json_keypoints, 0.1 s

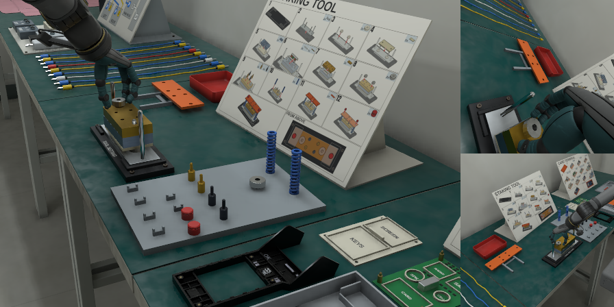R 432 102 88, -1 -1 -100, 90 44 -1, 34, tips 12 16 104, 18 63 105, 3 63 105. Base. Camera 175 -869 434, 42 81 -42, 89 -46 1
{"arm": {"points": [433.1, 104.1, 208.0, 407.9, 90.4, 88.4, 456.6, 114.2, 87.7], "thumb": [12.2, 15.8, 103.9], "index": [17.7, 62.8, 105.4], "middle": [2.9, 62.6, 104.9]}, "base": [0.0, 0.0, 0.000]}

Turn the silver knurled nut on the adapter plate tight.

{"arm": {"points": [435.1, 102.1, 209.8, 415.4, 83.0, 89.8, 454.5, 121.4, 89.8], "thumb": [12.1, 15.5, 103.9], "index": [17.7, 63.2, 105.4], "middle": [2.9, 62.7, 104.9]}, "base": [0.1, 0.0, 0.000]}
